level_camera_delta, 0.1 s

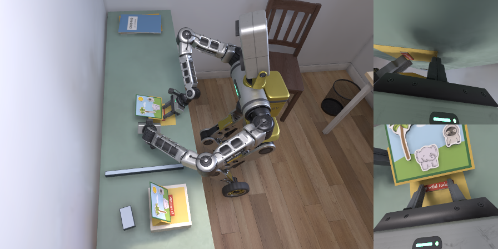R -59 1120 827, -70 71 -7, -10 -1 100, 56. L -140 1114 746, -15 65 75, -99 -12 -10, 0. Base. Camera 1142, 5 83 56, 100 -6 0

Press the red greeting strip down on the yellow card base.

R509488501500500500500 L500500500500500500500 B500500500
